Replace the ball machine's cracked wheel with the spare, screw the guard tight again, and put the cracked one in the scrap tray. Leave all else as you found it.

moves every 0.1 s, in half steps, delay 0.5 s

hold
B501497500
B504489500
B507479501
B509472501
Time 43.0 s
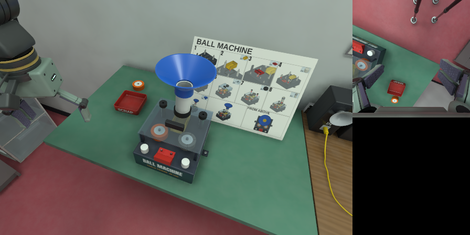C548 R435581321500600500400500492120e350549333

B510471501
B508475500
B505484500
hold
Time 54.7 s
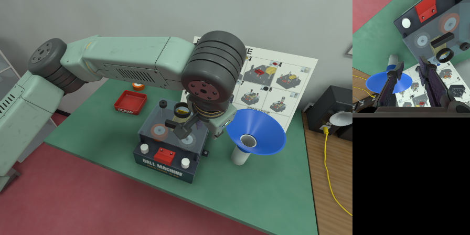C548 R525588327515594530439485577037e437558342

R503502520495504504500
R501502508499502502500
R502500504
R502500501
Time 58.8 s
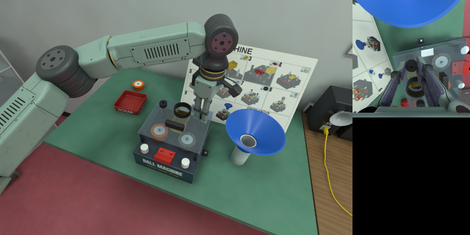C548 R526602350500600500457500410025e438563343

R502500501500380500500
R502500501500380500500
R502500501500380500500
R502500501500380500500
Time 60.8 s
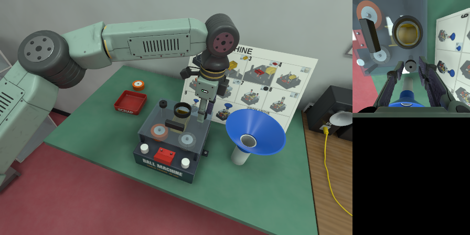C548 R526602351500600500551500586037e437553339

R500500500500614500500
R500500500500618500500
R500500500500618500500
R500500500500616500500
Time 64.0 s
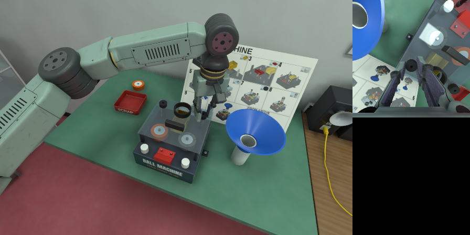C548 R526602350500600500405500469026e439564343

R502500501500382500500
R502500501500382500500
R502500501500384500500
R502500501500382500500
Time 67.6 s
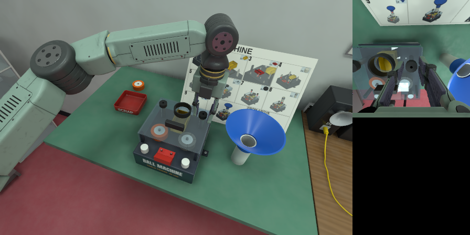C548 R526602350500600500589500454036e438560342

R500500500500618500500
R500500500500618500500
R501502498500618500500
R501500498500618500500
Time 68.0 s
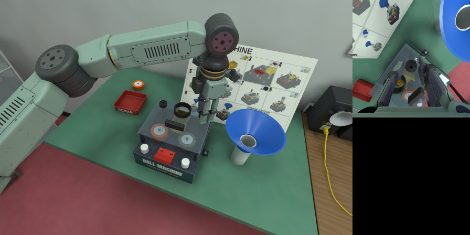C548 R526602350500600500523500403036e439562343

R500500500500618500500
R500500500500618500500
R500500500500618500500
R500500500500614500500
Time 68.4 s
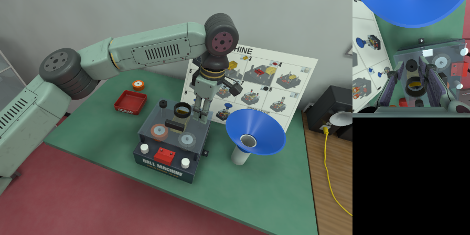C548 R526602351500600500440500420036e439565343

R500500500500616500500e498494499
R500500500500606500487
R500498500500568500500
R500500500500526500500
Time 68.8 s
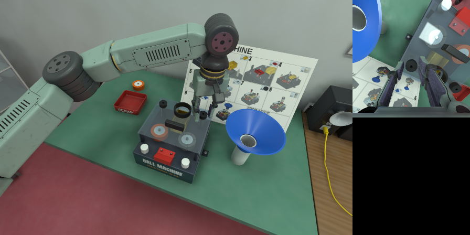C548 R526602350500600500400500494036e440567344

hold
hold
hold
R500500500500490500500
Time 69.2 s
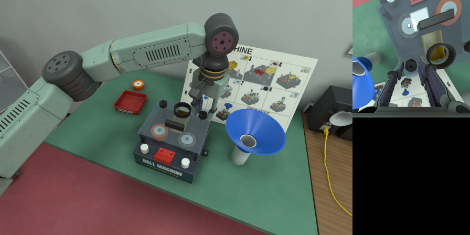C548 R526602350500600500426500567034e440566344

R500500500500452500500
R500500500500408500500
R500500500500386500500
R500500500500384500500
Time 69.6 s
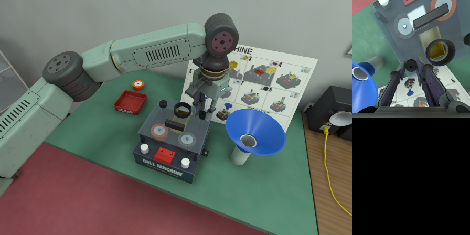C548 R526602350500600500430500571026e440567344

R500500500500382500500
R500500500500382500500
R500500500500382500500
R500500500500384500500
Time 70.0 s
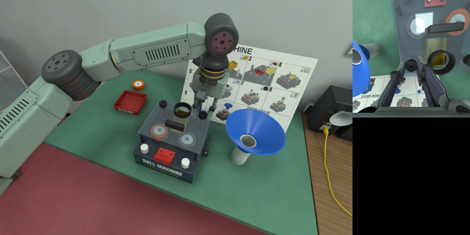C548 R526602350500600500406500533026e439566343

R500500500500382500500
R500500500500386500500
R500500500500384500500
R500500500500380500500
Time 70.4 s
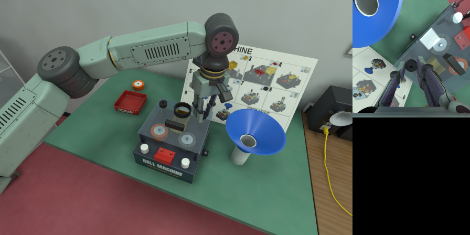C548 R526602350500600500413500450026e439564343

R502500501500384500500
R502500501500384500500
R500500500501382498500
R500500500501382498500
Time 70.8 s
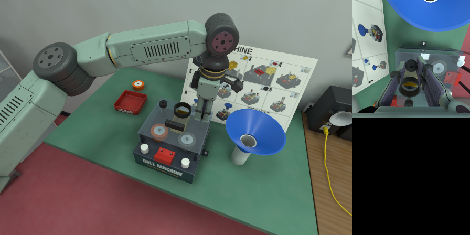C548 R526602350500600500483500402026e438561342

R500502500500384500500
R502502501500384500500e502496497
R502502501500384500500
R502502501500384500500e501498498
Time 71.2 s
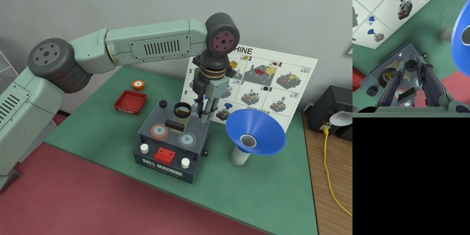C548 R526602350500600500564500423026e438558341

R502502501500384500500e500506503
R502502501500384500500
R502502501500382500500
R502502501500390500510
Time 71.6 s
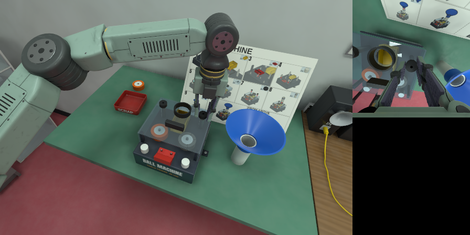C548 R526602350500600500600500499026e437555340

R502502501500428500500
hold
hold
R500498500500508500500
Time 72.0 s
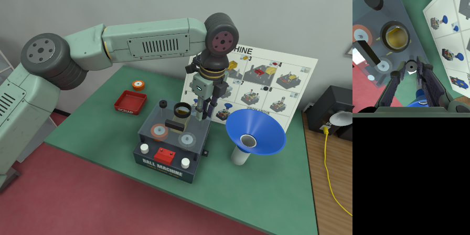C548 R526602350500600500566500575026e437555340

R500500500500548500500
R500500500500592500500
R499500502500614500500
R499500502500618500500
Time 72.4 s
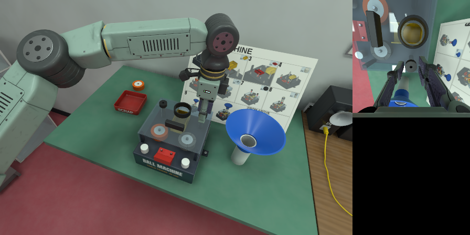C548 R526602350500600500529500596036e437553339

R500500500502618501500
R501502498500616500500
R500500500500616500500
R499500502500616500500
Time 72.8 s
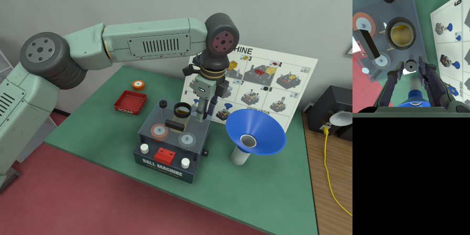C548 R526602350500600500568500574036e437554339

R500500500500616500500
R500500500500618500500
R501500498500616500500
R500500500500616500500
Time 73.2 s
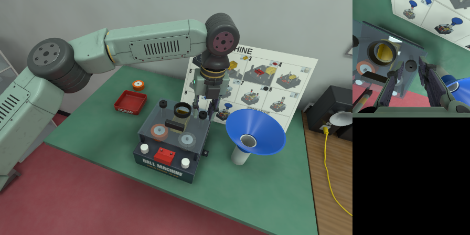C548 R526602350500600500600500495036e438558341

R500500500500614500500
R500502500500614500500
R501502498500616500500
R500500500500618500500
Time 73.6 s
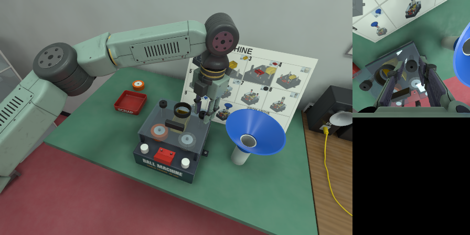C548 R526602351500600500561500420036e438561342

R500500500500618500500
R500500500500616500500
R500500500500616500500
R500500500500616500500
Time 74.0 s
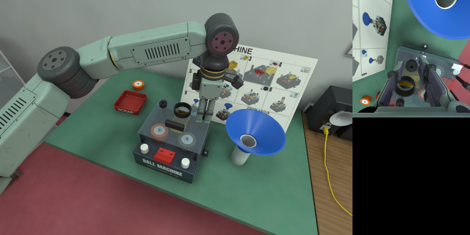C548 R526602350500600500480500402036e439564343

R500500500500616500500
R500500500500616500500
R500500500500618500500e498490499
R500500500500608500500
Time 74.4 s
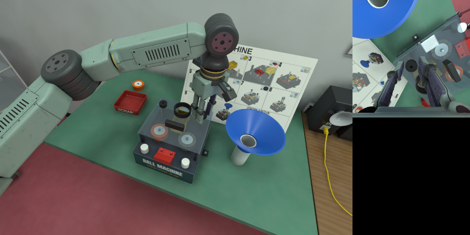C548 R526602351500600500412500453036e439566343

R500500500500568500500
R500500500500526500500
R500500500
hold
